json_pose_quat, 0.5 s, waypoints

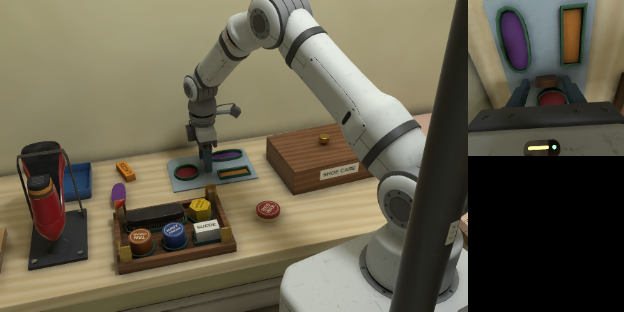R 687 109 30, 0 0 -100, -98 21 0, 60. Base. Camera -360 538 769, 75 -37 -54, -46 -89 -2
{"arm": {"position": [0.687, 0.109, 0.030], "rotation": [0.001, 0.627, -0.779, -0.001], "gripper": 0.060}, "base": [0.000, 0.000, 0.000]}

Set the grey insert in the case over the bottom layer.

{"arm": {"position": [0.688, 0.109, 0.022], "rotation": [0.001, 0.626, -0.780, -0.001], "gripper": 0.028}}
